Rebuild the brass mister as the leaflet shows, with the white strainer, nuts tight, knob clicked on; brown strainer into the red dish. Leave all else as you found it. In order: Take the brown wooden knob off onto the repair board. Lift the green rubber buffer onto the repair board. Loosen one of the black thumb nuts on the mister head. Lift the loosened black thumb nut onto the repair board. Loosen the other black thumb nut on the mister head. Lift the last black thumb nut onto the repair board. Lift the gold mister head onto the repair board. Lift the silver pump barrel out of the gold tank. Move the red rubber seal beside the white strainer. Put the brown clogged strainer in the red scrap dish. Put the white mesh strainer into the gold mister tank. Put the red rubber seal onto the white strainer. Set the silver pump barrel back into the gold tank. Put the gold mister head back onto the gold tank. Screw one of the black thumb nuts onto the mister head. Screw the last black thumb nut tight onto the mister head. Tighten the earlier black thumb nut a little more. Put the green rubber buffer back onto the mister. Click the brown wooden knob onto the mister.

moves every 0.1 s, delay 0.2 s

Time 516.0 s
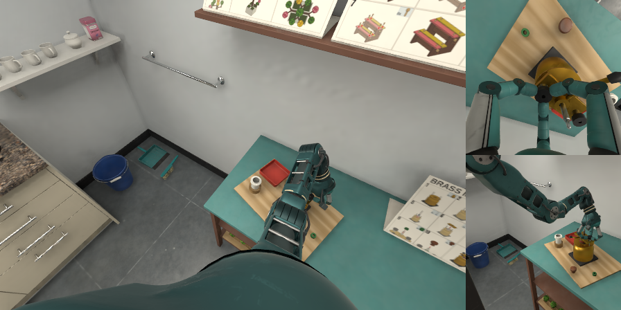C552 R577685346499600500415499553023t500481635i517510635m483510635e532626297

R500500499500504500500t500499500i501501500m499501500
R500500500500526500500t500498499i501501499m499501499
R500500500500544500500
R500500500500554500500t500499500
R500500500500557500500
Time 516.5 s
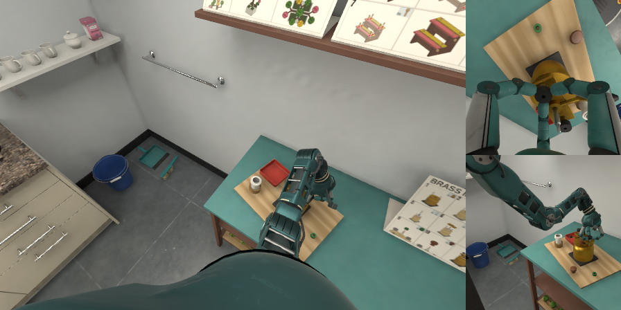C552 R577685346500600500407500538027t500478635i519511635m481511635e530629294

R500499500499550500500t500500502i501501502m498501502
R501499499499537500500t500507497i491495495m508495496
R500499499500522501500t500515492i482490487m518490488
R499499499500509501500t500518488i478487481m522487482
Rt500514491i481489485m519489486
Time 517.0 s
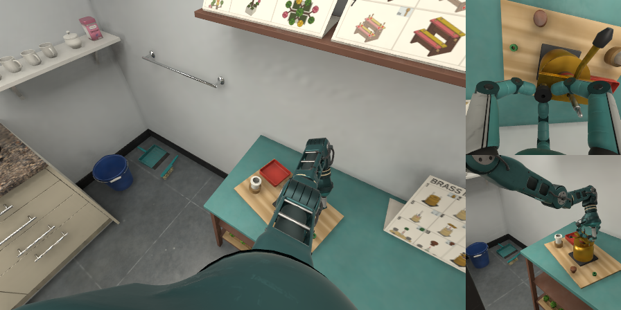C552 R577685345501600500470500595026t500479635i518511635m482510635e540611307

R500499499500500500500t500512492i483490487m516491488
Rt500510493i485492489m514492490
R500499499500495500500t500507496i490494494m510495494
R500499500500486500500t500504497i494496496m506497496
R500499500500472500500t500504498
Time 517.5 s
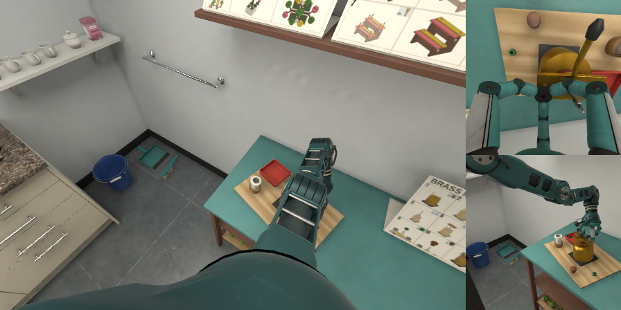C552 R577685345500600500478500598023t500480635i517510635m483510634e541608308

R500500500500456500500m505497497
R499500500500446500500t500504498i494497496
R499500500500443500500
R500500500500450499500t500502499i497498498m503498498
R500500499500463499500t500501500i500500501m501500500
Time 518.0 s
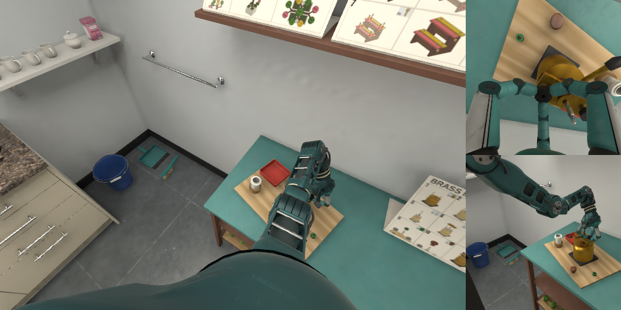C552 R577685346499600500427500569023t500480635i517510635m483510635e534622300

Rt500499500i501500500m499500500
R500500500501504500500t500498500i501501500m499501500
R500500500501526500500t500498499i502501499m499501499
R500500500500544500500
R500500501500554500500t500499500
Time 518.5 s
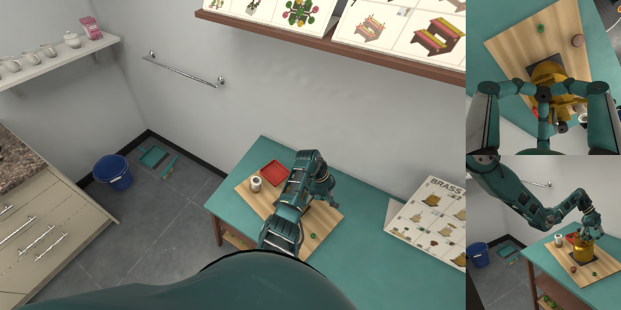C552 R577685345500600500403500526026t500478636i519511636m482511635e529630292

R500500501500557500500
R500499499499550501500t500500501i500500501m499500502
R501498498499537501500t500508497i491495496m508495496
R501498499500517500500t500516491i482489487m518490487
R500499500500495500500t500519487i477487480m523487480
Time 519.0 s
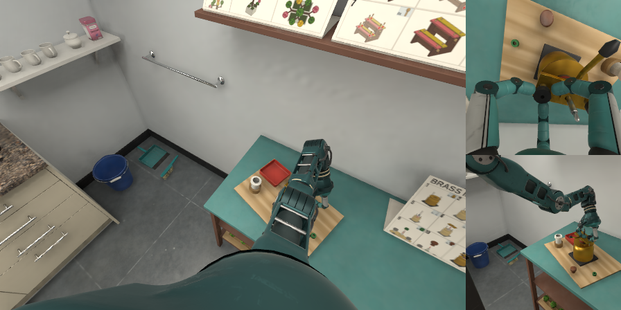C552 R577686345500600500459500591029t500477636i520512635m481511635e538614305

R500499500500474500500t500515490i481489484m520489484
R500499501501456500500t500513492i483490487m517490487
R500500500501446500500t500511493i485492489m515491489
R500500500500443500500t500509494i487493491m513493491
R500500500500450499500t500505497i493496496m507496496
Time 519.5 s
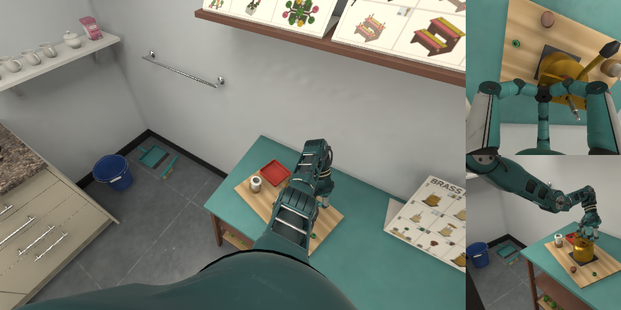C552 R577685345500600500443500582023t500481635i517510635m483510635e536618303

R500500500500463499500t500500501i499500500m501500500
Rt500499500i501500500m499500500
R500500500500504500500t500498500i501501500m499501500
R500500500500526500500t500498499i501501499m499501499
R500500500500544500500
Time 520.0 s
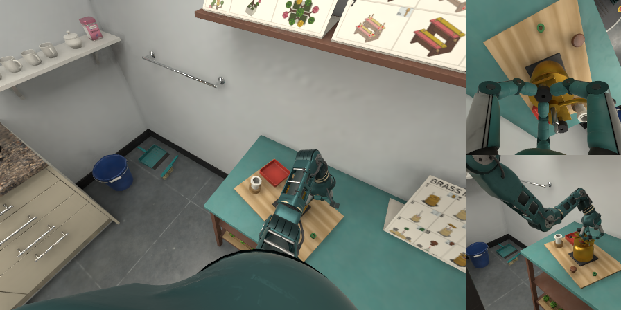C552 R578685346500600500403500522025t500479636i518510635m482510635e529631292

R500500501500554500500
R500500500500557500500i501500501m499500501
R500499499500550500500t500500501i501500502m499500502
R501499499499537500500t500507497i493496496m508496496
Rt500514493i483490488m517490488
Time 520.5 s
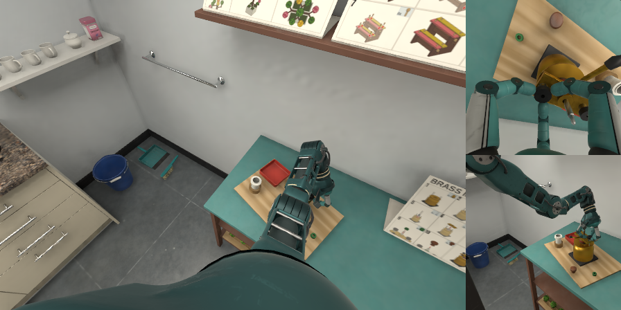C552 R577685346500600501444500583028t500477635i519511635m481511635e536619303

R500499500500495501500t500518489i478487482m522487482
R500499500500474501500t500514491i481489486m518489486
R500499500501456500500t500513492i483490488m516491488
R499499500501446500500t500511494i486492490m514492490
R499500500500443499500t500509495i488493492m511494492
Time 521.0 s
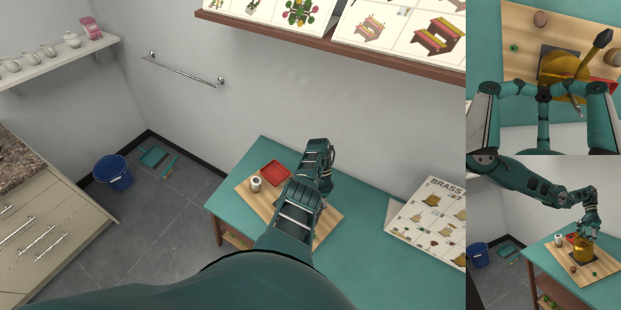C552 R577685345499600500458500591023t500481635i517510635m483510635e538614305

R500500500500450499500t500504497i494496496m506497496
R500500500500463499500t500500499i499500500m501500500
Rt500499500i501500500m499500500
R500500500500504500500t500499500i501501500m499501500
R500500500500526500500t500498500i502501500m499501500
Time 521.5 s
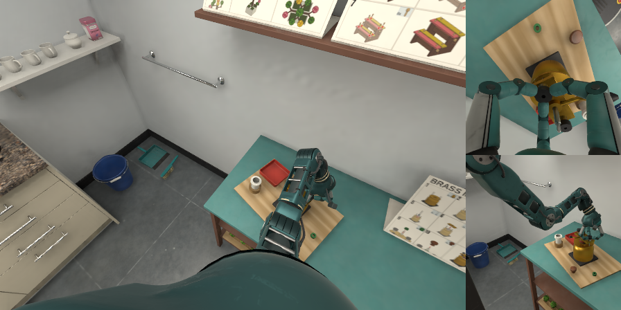C552 R577685346500600500404500526024t500480635i518510635m483510635e529630292

R500500500500544500500m499501499
R500500501500554500500
R500500500500557500500t500499500m499501500
R500499499500550500500t500500501m499500501
R501499499499537500500t500505499i494496497m506497498
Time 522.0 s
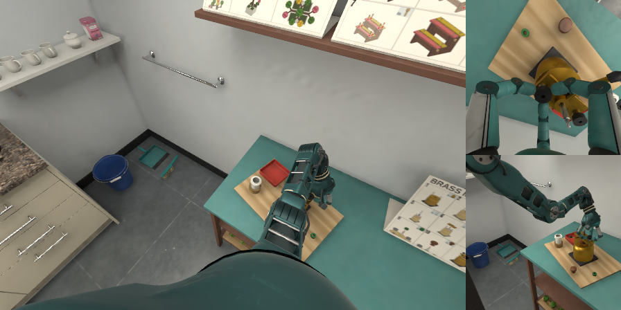C552 R577685346500600500428500570029t500477635i520511636m481511635e533622300

R501499499499522500500t500512494i485492490m514492491
R500499499500510500500t500499501i501501501m500500501
Rt500502499i496498499m504498499
Rt500507496i490494494m510494494
Rt500510494i487493491m512493491
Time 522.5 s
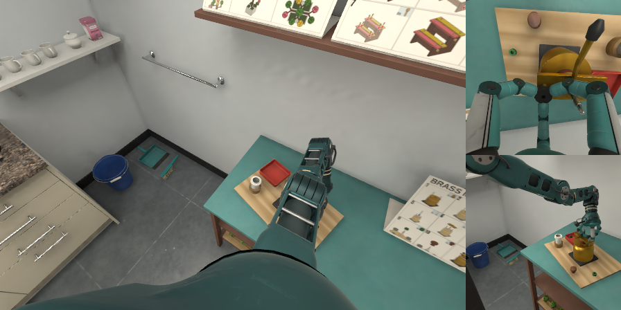C552 R577685345500600500478500598023t500480635i517510635m483510635e541608308

R500499500t500506496i492495494m509495494
R500499500500498500500t500504497i493496495m507496495
R500499500500490500500t500504498i494497496m506496496
R500499500500479500500t500503499i495497497m505497497
R500499500500464500500
R500500500501451500500t500503498
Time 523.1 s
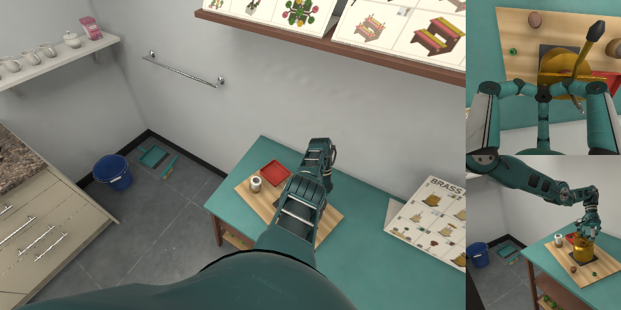C552 R577685345500600500473500596023t500480635i517510635m483510635e540610307

R500500500501444500500i495497497
R500499500500445500500t500502499i496498498m503498498
R500499500499456499500t500501500i499499500m501499500
R500500500500471499500t500499500i501500500m499500500
R500500500500494500500t500499500
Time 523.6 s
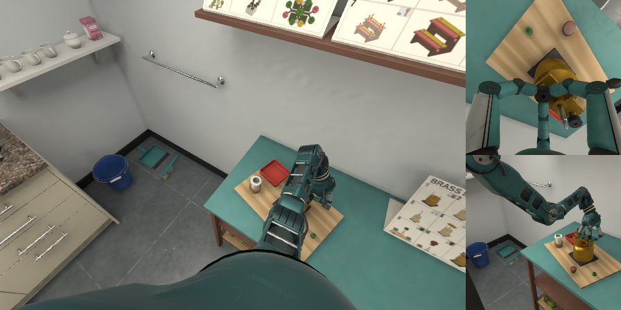C552 R577685346500600500411500545023t500480636i517510635m483510635e531627295

R500500500500515500500t500498499i501501499m499501499
R500500500500536500500t500498500i502501500m499501500
R500501500501550500500m499501500
R500500501500556500500t500499500
R500499500499555500500t500503501i498499501m501499501
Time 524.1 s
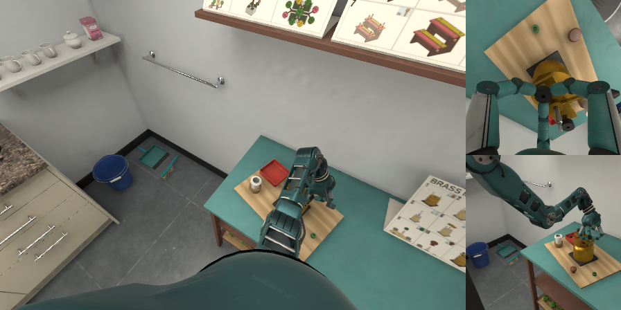C552 R577685346500600500411500545028t500478636i519511635m481511635e531628295

R501498499499544500500t500503499i498499499m502499499
R501499498500528500500t500508496i491495494m510495494
R500499499500506501500t500512492i485492489m515492489
R500499500500485501500t500510494m513492491
R499499501500464500500i486492492
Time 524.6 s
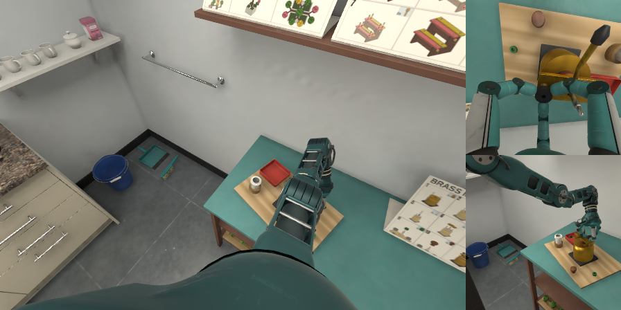C552 R577685345500600500473500596024t500480635i518510635m483510635e540610307

R499499501501450500500t500509495i487493492m512493492
R499499500501444500500t500508496i488493493m511494493
R499499500500445499500t500506497i492495495m508495495
R499499500500455499500t500502499i497498498m503498498
R500500500500471499500t500499500i501500500m500500499
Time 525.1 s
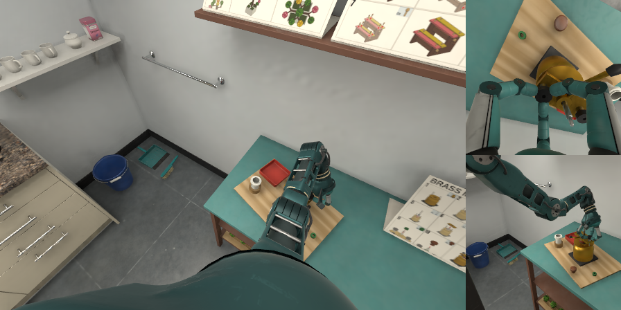C552 R577685346499600500421499562023t500481635i517510635m483510635e532624298

R500500500500494500500t500499500m499501500
R500500500500515500500t500498500i501501500m498501500
R500500500500535500500t500498499i502501499
R500500501500549500500
R500500501500556500500i501500500
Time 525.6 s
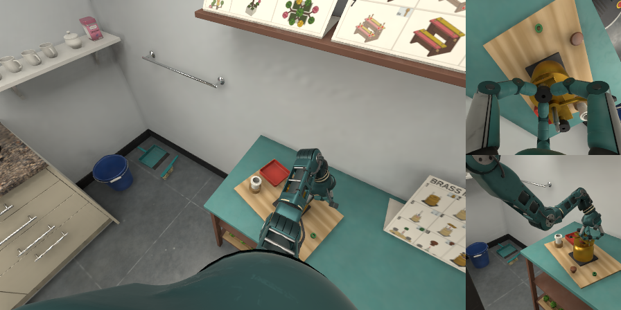C552 R578685346500600500405500532026t500479636i519511636m481511635e530629294

R500499500500555500500t500502501i499499501m501499501
R500499499499544500500t500502500i499499500m502499500
R501498499499528500500t500508497i491495495m510495495
R500499499500506500500t500513492i484491488m516491488
R500499500500485500500t500512492i485491489m516491488
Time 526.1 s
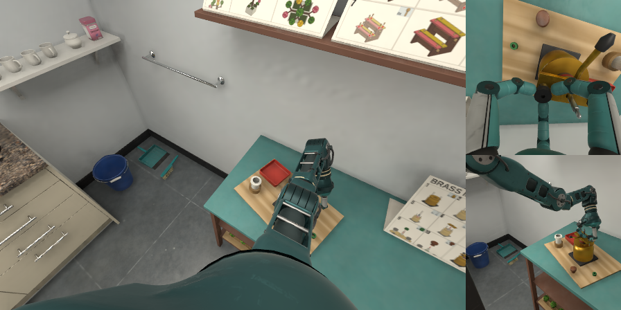C552 R577685345500600500465500594027t500478636i519511636m481511636e539612306

R499499500500464500500t500510494i487492491m513492490
R499499500501450500500t500508495i490494493m510494492
R499499500501444500500t500504497i493496496m507496495
R499499500500444499500t500503498i495497497m505497497
R500499500500455499500t500501499i498499499m502499499
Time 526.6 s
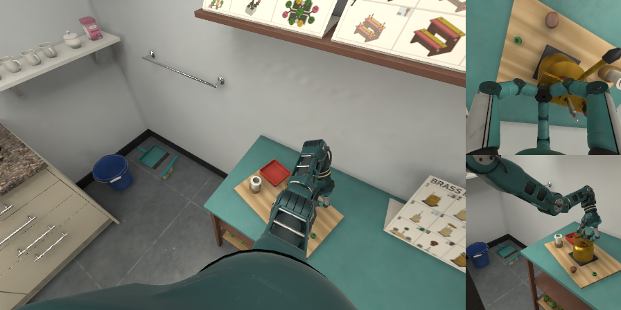C552 R577685345499600500435499576023t500481635i518510635m483510635e535620301

R500499499500471499500t500499500i501500500m499500500
R500499500500494500500
R500500500500515500500t500499500i501501500m499501500
R500500500501535500500t500499500i502501500
R500500500500549500500
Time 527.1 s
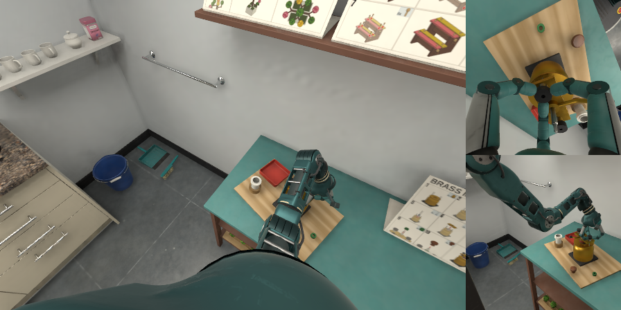C552 R577685345500600499403500524026t500479636i518511635m482511636e529630292

R500500501500556500500i500500499
R500500500499555500500t500502501i499499502m501499501
R501499499499544500500t500503500i498499500m503498499
R501498499499530500500t500509495i490494494m511494493
R499499499500516500500t500514491i483490487m518490486
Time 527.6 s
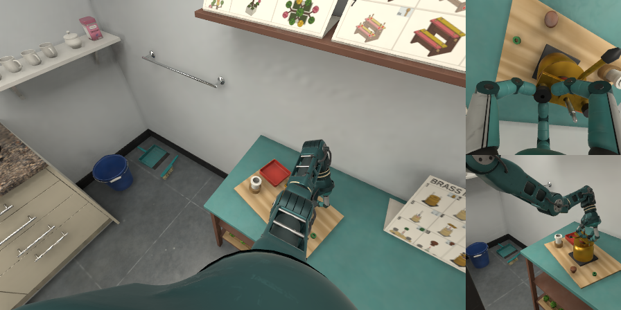C552 R577685346500600500452500588028t500478636i520511635m481511636e537616304

Rt500511492i485491489m515491489
Rt500509494i488493492m513493491
Rt500507496i491495494m511494493
R500498500500498500500t500504497i493496496m508496495
R500499500500490500500t500503498i495497497m506496496
